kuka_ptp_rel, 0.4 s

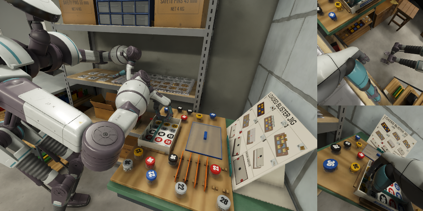R joints 95 24 -76 113 29 -109 93, 700 30 900, 7 -3 -100, 94 -34 8, 15, tips 21 40 153, 34 75 154, 9 76 155. L joints 57 77 -22 130 105 -104 20, 383 348 984, -73 14 -67, -51 53 67, 119, tips 21 14 152, 30 -130 154, 6 -130 154. Torso joints 409. Base. Camera 645 -735 1352, 3 90 -44, 100 -2 4

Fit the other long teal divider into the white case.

R: PTP_REL {A1 2.70, A2 4.96, A3 1.48, A4 -0.36, A5 -0.56, A6 3.76, A7 -4.43}
R: GRIP(14.9)
L: PTP_REL {A1 0.15, A2 -0.20, A3 -0.08, A4 -0.04, A5 -0.06, A6 -0.17, A7 0.12}
